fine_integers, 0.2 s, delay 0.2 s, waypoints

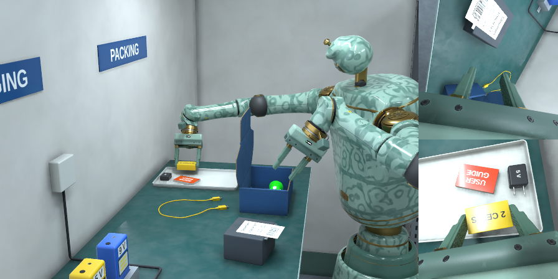R 664 -363 44, 18 53 -83, 96 -29 2, 74. L 475 270 208, 56 -14 -82, 79 -21 58, 45. Base. Camera 928 1571 670, -17 -95 -26, -98 19 -2
66399,-36305,4419,-21801,-16255,-6843,7378,47542,26985,20797,20668,15945,5147,4493,0,0,0

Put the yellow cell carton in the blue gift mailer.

62000,-38174,10343,-18897,-21375,-5215,7201,47553,27041,20772,20582,15954,5107,4493,29,-60,7
